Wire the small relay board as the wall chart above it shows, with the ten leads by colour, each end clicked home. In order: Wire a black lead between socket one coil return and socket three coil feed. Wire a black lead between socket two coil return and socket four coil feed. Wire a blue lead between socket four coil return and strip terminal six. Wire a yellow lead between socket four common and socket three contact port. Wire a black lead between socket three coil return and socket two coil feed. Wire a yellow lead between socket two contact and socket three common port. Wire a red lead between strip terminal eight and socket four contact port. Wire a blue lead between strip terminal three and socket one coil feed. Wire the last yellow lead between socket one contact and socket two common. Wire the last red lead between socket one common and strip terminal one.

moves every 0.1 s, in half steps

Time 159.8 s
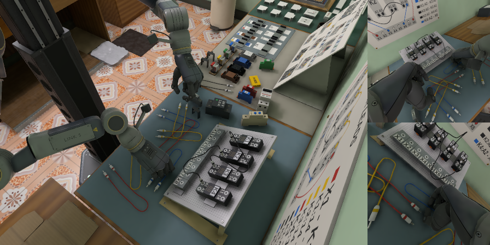C554 R475686341501600500585499447001t518535606i519558608m506544574r490540566l478540559e383629316 L494652388472593477438501578009t517470606i517435608m506457574r490460566l479461560e479631493

Ri500495500
Rt500502500
Rt500502500i500496501
Rt500502500i500496500
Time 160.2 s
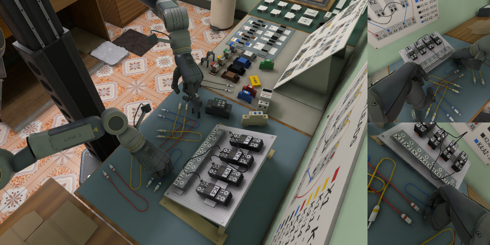C554 R475686341501600500585499447000t518537606i519554607m506544574r490540566l478540559e383629316 L494652388472593477438501578009t517470606i517435608m506457574r490460566l479461560e479631493

Rt500503500
Rt500504500i501496500
hold
Rt500504500i501497500
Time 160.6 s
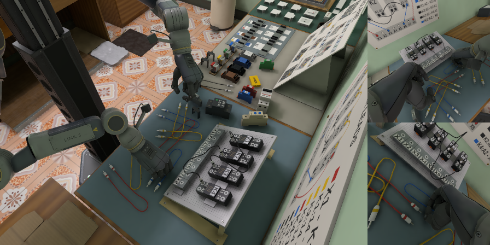C554 R475686341501600500585499447000t518540607i520551608m506544574r490540566l478540559e383629316 L494652388472593477438501578009t517470606i517435608m506457574r490460566l479461560e479631493

Rt500502500i500499500
Rt500502499i500498499r500500499
Rt500504498i500496498m500500497r500500497l501500498
hold
Rt500504498m500500497r500500497l501500497
Rm500500497r500500497
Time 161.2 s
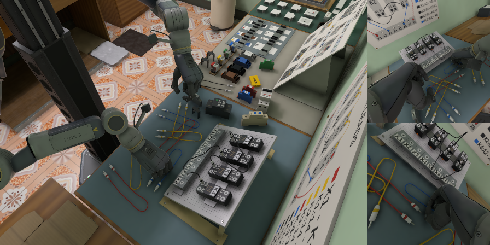C554 R475686341501600500585499447000t518540607i519551607m506544571r490540563l479540557e383629316 L494652388472593477438501578009t517470606i517435608m506457574r490460566l479461560e479631493

Rm500500497r500500497l500500498
Rm500500497r500500497l500500498
R496496501
R496486501m500500497r500501498l500501498
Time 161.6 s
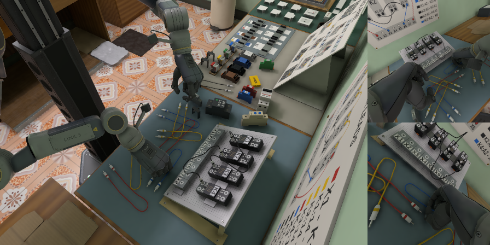C554 R475685341500600500585500447000t518540607i519551608m507544568r490540560l479540554e383629316 L494652387472593477438500578009t517470606i517435608m506457574r490460566l479461560e479631493

R498476499m500500497r500501498l500501498
R500468500
R499452502m500501498r499501499l500501499e507484486
R499436502503498499500r499501499e507478481
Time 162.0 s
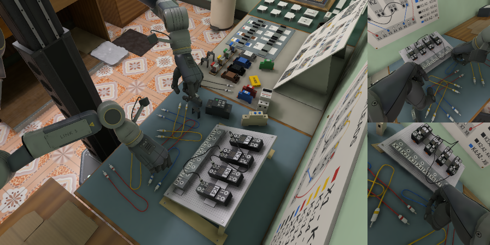C554 R475676341501600500585500447000t518540607i519551608m507545565r490541558l478541553e384627314 L494652388472593477438501578009t517470606i517435608m506457574r490460566l479461560e479631493

R500418500508496496500e502474477
R500406500510494495500r500501499e501472475
R500400500510494495500e503468475
R501398503510494495500e507466475
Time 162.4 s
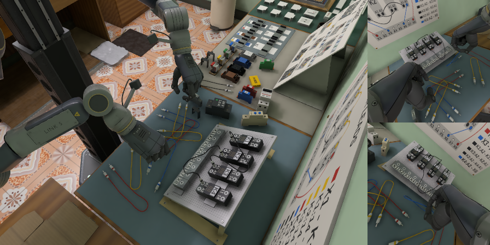C554 R476656341504600508587500451000t518540607i519551608m507545564r490542557l478541552e384621309 L494652387472593477438501578009t517470606i517435608m506457574r490460566l479461560e479631493

R501398503511494493500e509464476
R501398503513492494500
R502398501513492494500
R501398503511494493500
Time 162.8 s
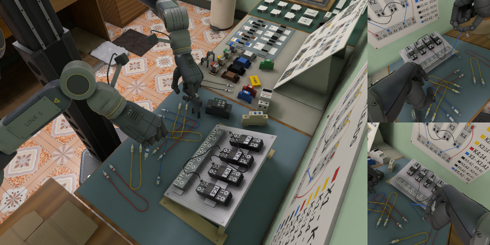C554 R476634341508598517589500455000t518540607i519551608m507545564r490542557l478541552e387613304 L494652387472593477438500578009t517470606i517435608m506457574r490460566l479461560e479631493

R499400508510494495500e521456478
R498404518512494496500e526454480
R497408533513494494500e533460486
R497416544513494494500e541464493
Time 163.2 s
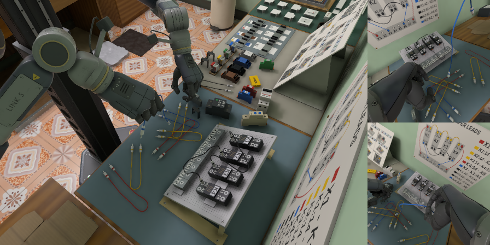C554 R476613347511596525591500460000t518540607i519551608m507545564r490542557l478541552e392604301 L494652387472593477438500578009t517470606i517435608m506457574r490460566l479461560e479631493

R496430547510494495500e540466495
R494442547508494496500e536470496
R495454538508496496500e532474501
R495464530505498498500
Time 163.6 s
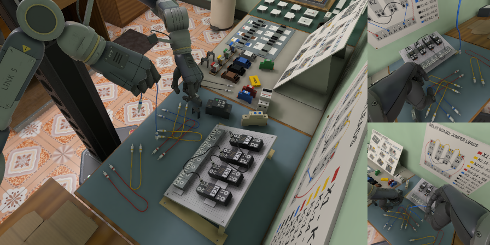C554 R476601356513594532593500463000t518540607i519551608m507545564r490542557l478541552e400597300 L494652388472593477438501578009t517470606i517435608m506457574r490460566l479461560e479631493

R496474522505498498500
R497482514
R497492508
hold
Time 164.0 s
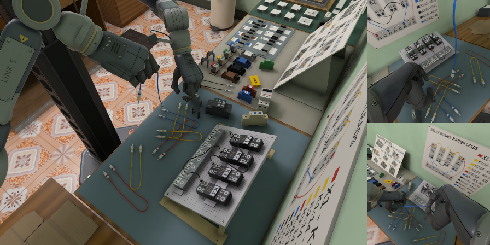C554 R475598359513593533593500463000t518540607i519551608m507545564r490542557l478541552e403595300 L494652387472593477438500578009t517470606i517435608m506457574r490460566l479461560e479631493

hold
hold
hold
hold
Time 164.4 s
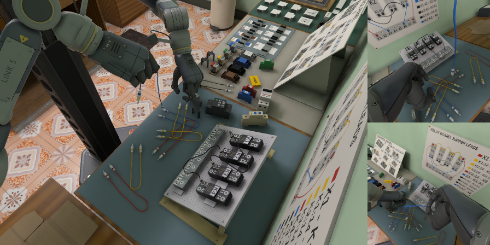C554 R475598359513593533593500463000t518540607i519551608m507545564r490542557l478541552e403595300 L494652387472593477438501578009t517470606i517435608m506457574r490460566l479461560e479631493

hold
hold
hold
hold
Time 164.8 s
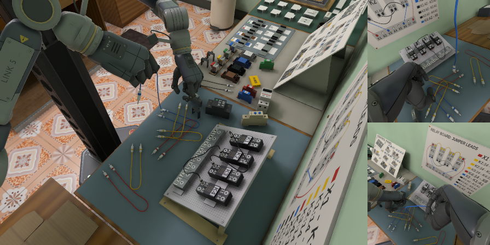C554 R475598359513593533593500463000t518540607i519551608m507545564r490542557l478541552e403595300 L494652387472593477438501578009t517470606i517435608m506457574r490460566l479461560e479631493

hold
hold
hold
hold
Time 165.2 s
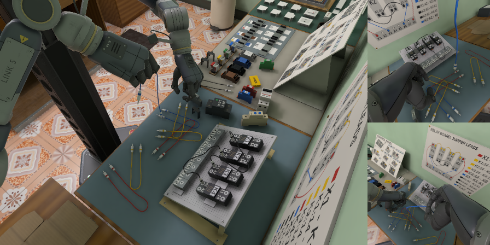C554 R475598359513593533593500463000t518540607i519551608m507545564r490542557l478541552e403595300 L494652387472593477438501578009t517470606i517435608m506457574r490460566l479461560e479631493

hold
hold
hold
hold
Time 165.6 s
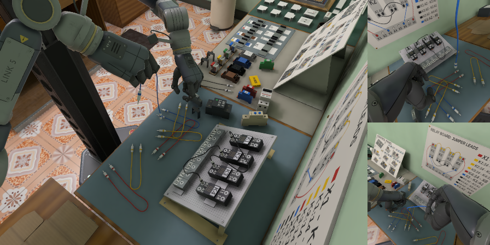C554 R475598359513593533593500463000t518540607i519551608m507545564r490542557l478541552e403595300 L494652387472593477438501578009t517470606i517435608m506457574r490460566l479461560e479631493

hold
hold
hold
hold
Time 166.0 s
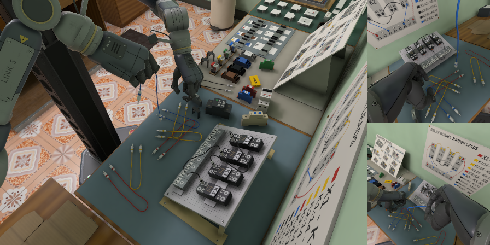C554 R475598359513593533593500463000t518540607i519551608m507545564r490542557l478541552e403595300 L494652387472593477438501578009t517470606i517435608m506457574r490460566l479461560e479631493

hold
hold
hold
hold
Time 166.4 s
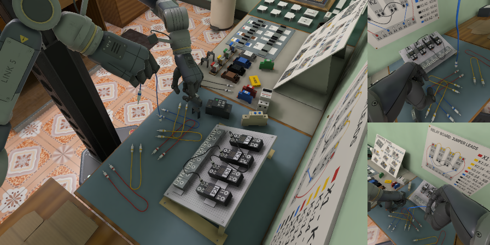C554 R475598359513593533593500463000t518540607i519551608m507545564r490542557l478541552e403595300 L494652387472593477438501578009t517470606i517435608m506457574r490460566l479461560e479631493

hold
hold
hold
hold
L485496482499500502500
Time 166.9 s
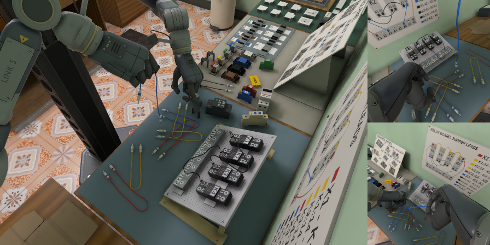C554 R475598359513593533593500463000t518540607i519551608m507545564r490542557l478541552e403595300 L494652387472593477437500578009t517470606i517435608m506457574r490460566l479461560e479631493

L472492460499500504500
L462490441497500503500
L457488431496500505500
L458490440496500505500
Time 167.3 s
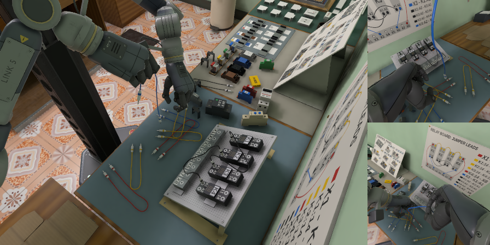C554 R475598358513593533593500463000t518540607i519551608m507545564r490542557l478541552e403595300 L486650374469592475438500578009t517470606i517435608m506457574r490460566l479461560e484635481

L463492455
L471494468497498501500
L476496479
L478496484
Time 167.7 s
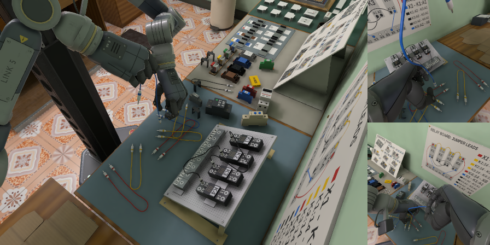C554 R475598359513593533593500463000t518540607i519551608m507545564r490542557l478541552e403595300 L480649367468591474437500578009t517470606i517435608m506457574r490460566l479461560e486637472

L479496486e511498483
L486498491
hold
hold
hold
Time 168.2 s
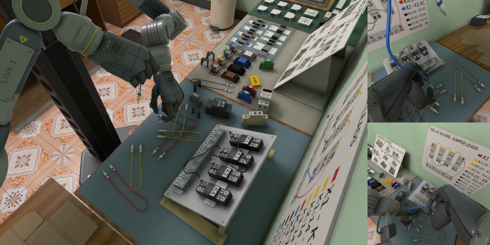C554 R475598358513593533593500463000t518540607i519551608m507545564r490542557l478541552e403595300 L478649365468591474437500578009t517470606i517435608m506457574r490460566l479461560e487637470

L496498501
L494498498
L494500498
hold
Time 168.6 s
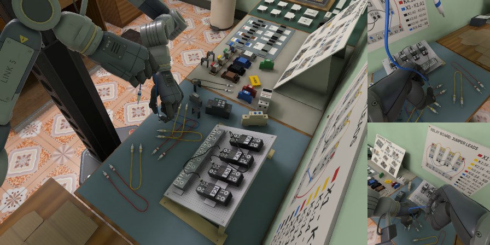C554 R475598358513593533593500463000t518540607i519551608m507545564r490542557l478541552e403595300 L477648365468591474437500578009t517470606i517435608m506457574r490460566l479461560e487637469

hold
L499498502
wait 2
L498500499t500496500i501505500
Lt500495500
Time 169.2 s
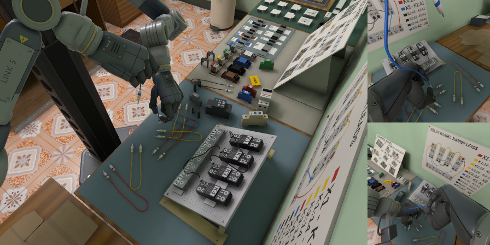C554 R475598358513593533593500463000t518540607i519551608m507545564r490542557l478541552e403595300 L477649365468591474437500578007t517469607i518437608m506457574r490460566l479461560e487637469

Li501506500
Li500506500
Li500505500
Lt500499500i500506500
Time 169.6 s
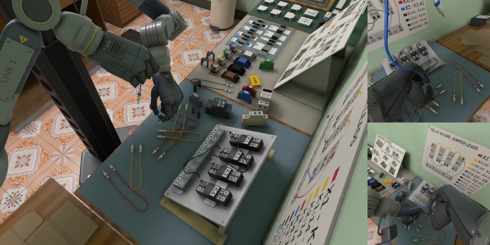C554 R475598358513593533593500463000t518540607i519551608m507545564r490542557l478541552e403595300 L477649365468591474437500578000t517465607i518444609m506457574r490460566l479461560e487637469

Lt500498500i501506499
Lt500497500i501506499
Lt500496500i501505499
Li501505499
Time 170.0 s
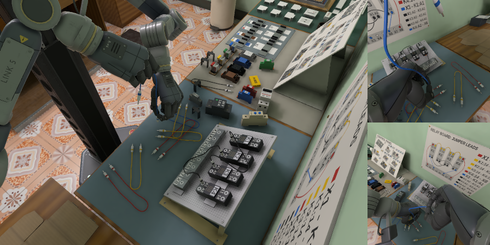C554 R475598358513593533593500463000t518540607i519551608m507545564r490542557l478541552e403595300 L477649365468591474437500578000t518463607i519449609m506457574r490460566l479461560e487637469

Lt500495499
Lt500495499
Lt500495497i500504496m500500499l500500499
Lt501492495i501508494m500500497r500500497l500500498
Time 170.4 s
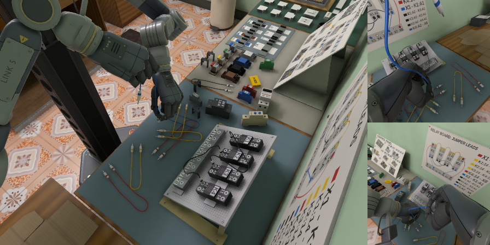C554 R475598358513593533593500463000t518540607i519551608m507545564r490542557l478541552e403595300 L477649365468591474437500578000t517461607i519450608m506457574r490460566l479461560e487637469

Lt501489493i502511492l501500497
Lm500500497r500500497
Lm500500497r500500497l501499497
Li502510493m500500497r500500497
